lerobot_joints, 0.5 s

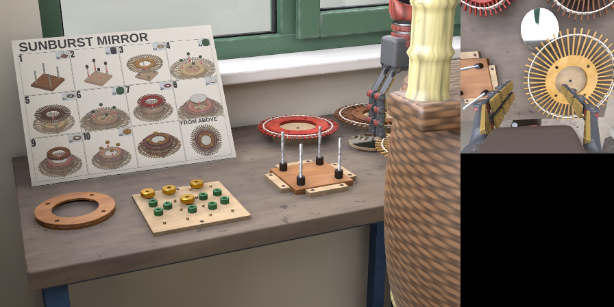R joints 8 16 47 101 1 16 -14, 462 -58 85, 0 0 -100, 10 -100 -1, 103. Torso joints 320. Camera -647 569 474, 92 -23 -33, -25 -97 -3
{"j1.pos": 7.9, "j2.pos": 15.9, "j3.pos": 47.1, "j4.pos": 101.0, "j5.pos": 0.9, "j6.pos": 16.0, "j7.pos": -14.4, "grip.pos": 78, "t1.pos": 320.2}

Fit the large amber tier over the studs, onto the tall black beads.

{"j1.pos": 8.6, "j2.pos": 19.4, "j3.pos": 48.7, "j4.pos": 98.7, "j5.pos": 0.5, "j6.pos": 12.9, "j7.pos": -14.5, "grip.pos": 78, "t1.pos": 320.3}
